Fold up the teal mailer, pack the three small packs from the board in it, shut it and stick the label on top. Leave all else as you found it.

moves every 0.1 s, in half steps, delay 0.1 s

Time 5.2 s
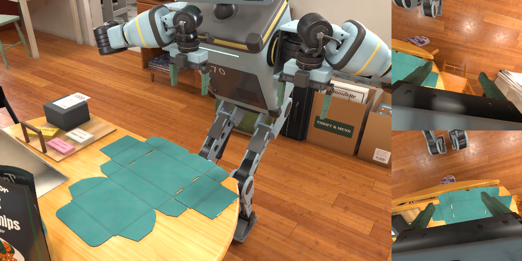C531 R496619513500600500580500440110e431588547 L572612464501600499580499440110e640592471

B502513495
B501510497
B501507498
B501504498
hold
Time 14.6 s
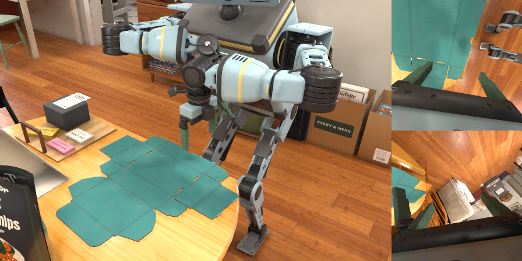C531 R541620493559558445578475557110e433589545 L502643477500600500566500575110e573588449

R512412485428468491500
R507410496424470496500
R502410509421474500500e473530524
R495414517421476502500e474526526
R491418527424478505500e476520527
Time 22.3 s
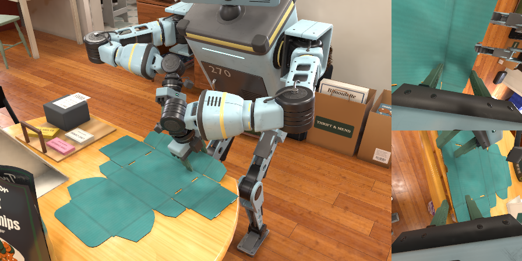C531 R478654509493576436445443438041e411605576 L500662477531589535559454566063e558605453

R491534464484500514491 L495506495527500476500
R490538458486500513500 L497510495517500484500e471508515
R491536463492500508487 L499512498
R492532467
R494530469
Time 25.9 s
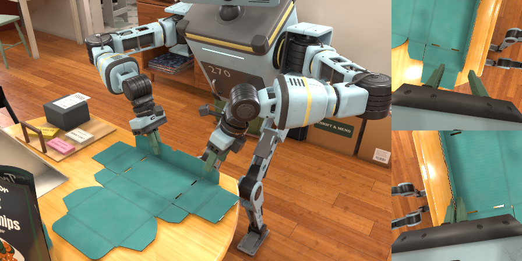C531 R471663489527593474439495421002e415604568 L512645450468594513559509580056e606593449

hold
hold
R500508500 L495536503500502500500
R500512500 L485566500500504500500
R500510500 L468556481
R500510500 L450526464
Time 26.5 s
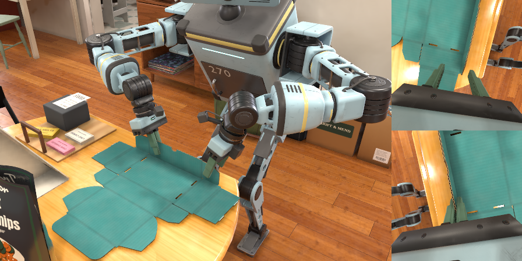C531 R471664489527593474439495421002e415604568 L510654449469594513560509579056e601597448

L434508470
L426500489e431498496
L427498516e434494499
L438496539e444494502
L459496560e467494501
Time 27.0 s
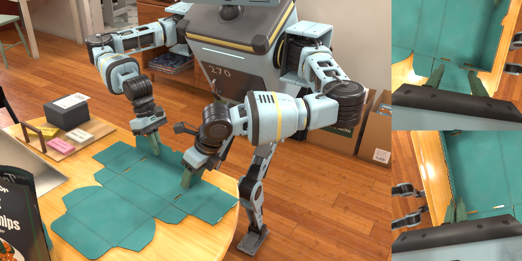C531 R471664489526593474439495421002e415604568 L492655447469594513561509579057e584597447

L481496565e481494501
L494498544e494496500
L498498516
L499502502502500501500
hold
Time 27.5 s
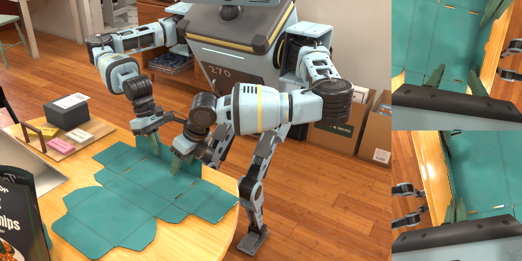C531 R471664489527593474439495421002e415604568 L488654458469594513560509579056e581596447

L501496496502500501497
L509472475500500500500
L519450451500498500486
L530450434505494503500
R500508500 L535466424512490509481
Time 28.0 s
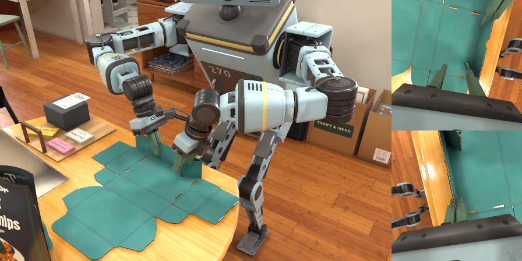C531 R471664489527593474439495421002e415604568 L491647451468594514559509580039e587594447

R499500502496500491500 L532488419515482512500
R498492501491500485500 L525502420519478515481
R497484503488500482500 L520508418521478516500
R497482503488500484500 L516516415521478516494e516522502
R498488501492500490500 L498534421513486514500
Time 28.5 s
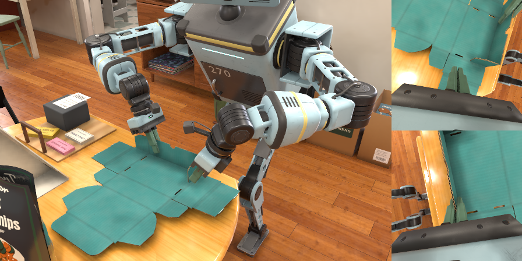C531 R471661489535588469439496421002e412606574 L499645429453586521544502590000e596599447

L482554429508494510500
L471570453504498507500
L468572479502498507500
L458554510504498509500
R500502500 L451528528503498511500
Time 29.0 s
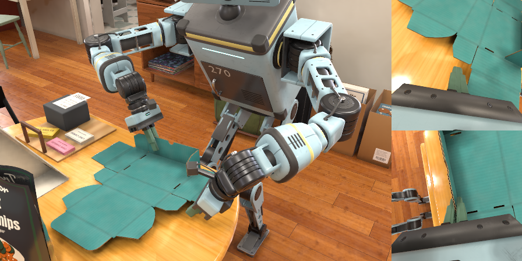C531 R471660489537587467439496421002e412606575 L494661416445580524539499592000e585610448

R502510499505500503500 L459496529500490506500
R505518497510500509500 L471476525499484502500
R508520494510498511500 L467462532500488500500
R507520496508498510500 L455466544
R502516499505500505500 L446480548500498500500e471480499
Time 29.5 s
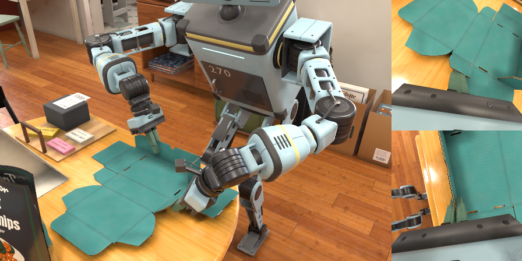C531 R471663489529592473439496421002e415605569 L483657424439577520531500595000e584608448

L446502548
L451528543
L460544535
R502510501501498498500 L476534519
L492512506
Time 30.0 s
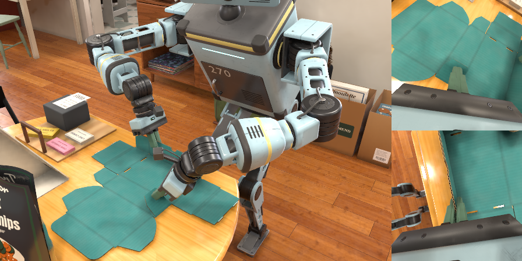C531 R471664489527593474439495421002e415604568 L471662435439577520531500595000e575609449

L500502500
L504496499500500500510
L518466496499502498506
L534434497498506493505
L550418507495514488500
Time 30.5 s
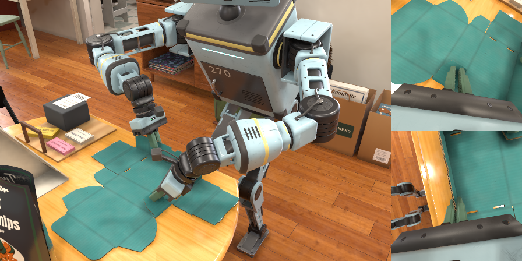C531 R471664489527593474439495421002e415604568 L473657435440578520532500595002e579605448

L562428525493520481507
L568454549489522480500
L570482570488524482506e550464499
L572496581488524484500e548470500
L569502583488524484504e539476502
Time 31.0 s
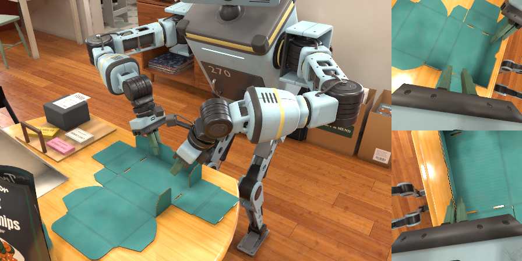C531 R471664489527593474439495421002e415604568 L490644447456587522549502587022e591594447

L558516578490522485500
L542532567491518487500
L514554547496510493500
L486568527
L475574518
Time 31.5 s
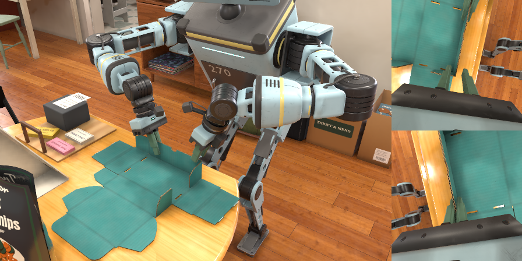C531 R471664489527593474439495421002e415604568 L500653465468593520561504579026e592596447

L477570517500500500497
L487542511500500500497
L495514503
Le498494499
L500500500500500500477
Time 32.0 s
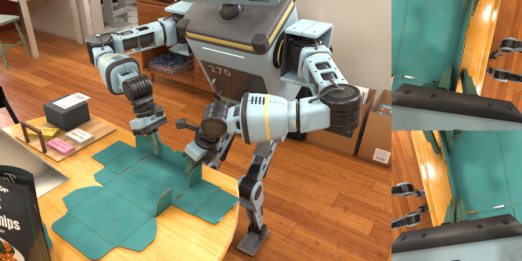C531 R471664489527593474439495421002e415604568 L496664467469593520561503579023e588600447

hold
R500510500
L501500502
hold
hold
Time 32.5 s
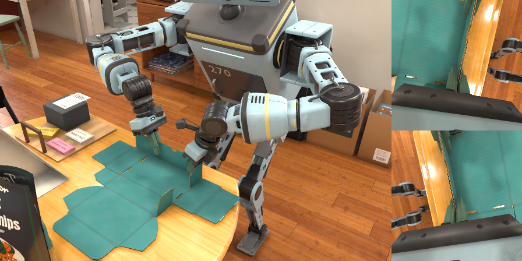C531 R472664489528593475440497420002e415604568 L496664467468593519561505579003e588599447

R498510499498502499523 L501508502
R496504501498502499540 L499516504
R486472507500502500539 L501516502
R471436515499504502536e486458521
R450430526498504508500
R434450536497504512500
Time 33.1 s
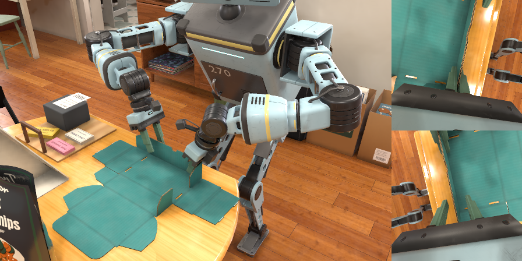C531 R467656491525593474438495422055e412598573 L495665467468593520561504579003e588600447

R430492537496502507500
R434532530
R443536495 L499514502
R456518457
R479504432
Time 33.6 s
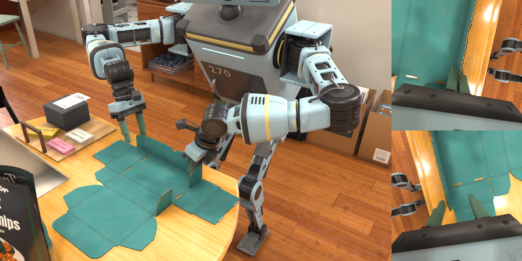C531 R450656496521594472437491423056e409600581 L495665467468593520561504579003e588600447

R500500423e527494431
R529498431
R552498445
R569498473
R572496494
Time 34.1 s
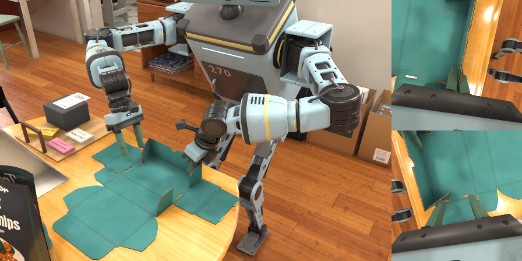C531 R456656479521594473437492422055e416599565 L495665467468593520561504579003e588600447

R545498502
R512496501500500500497
R476472504
R450448509498502499486
R427450516495506495500
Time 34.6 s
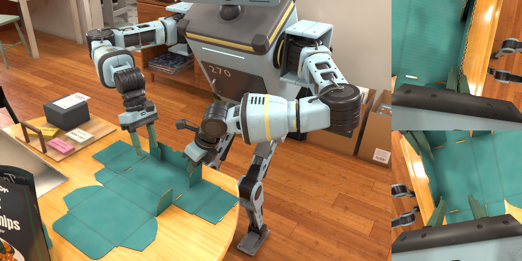C531 R461651480520594472437491423045e415596566 L495665467468593520561504579003e588600447

R418466520495512488481 L501512502502502499500
R413488516493518481500 L502504501507502504500
R413500508490520477481 L502494501512502509500
R412508504488522476500e482524553 L502484501515500514500
R413514500487522478494e487524540 L502478499513500514500
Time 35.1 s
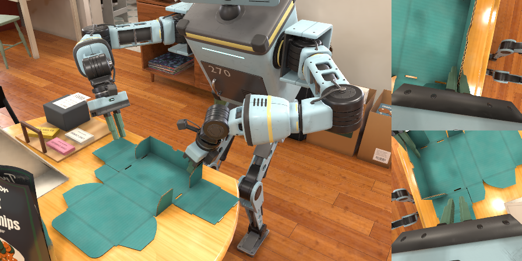C531 R438646483530588462426496433002e409600582 L496664467464590524562504579003e592602447

R420532483490514485500e498532514 L502486499508500508500
R430552467492506492500e509538482
R458570462493502494500e514542471 L498500499
R486572465493502496500 L500500500
R517554461491500495500
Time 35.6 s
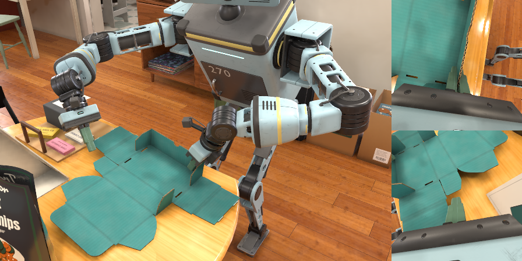C531 R422659477536580452420501440000e411610579 L496661467459587528561503579003e594602447

R537526456491502495500 L500502500
R538498467495510497500 L499512502497500495500
R533476478496516499500 L498520501492500490500
R542464474498512499500 L495522505489502487500
R552464466 L497524505489504487500
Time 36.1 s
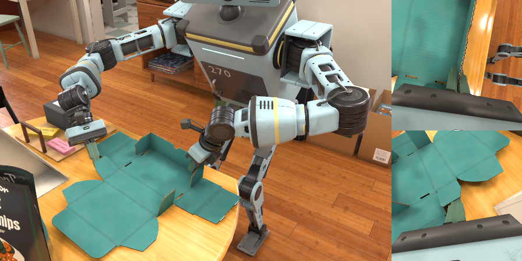C531 R430660469534576445416499446000e413611575 L496664467464590524561504579003e590601447

R559480458 L499518502
R557502455 L502516501499502496500
R552530460
R540546467
R521534483
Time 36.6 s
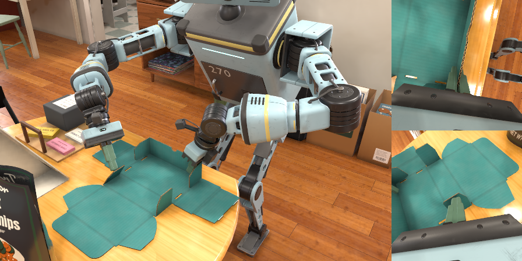C531 R445660458534576445415499447000e418612564 L495665467468593520562504579003e587601447

R506514493
R501502498
hold
hold
hold
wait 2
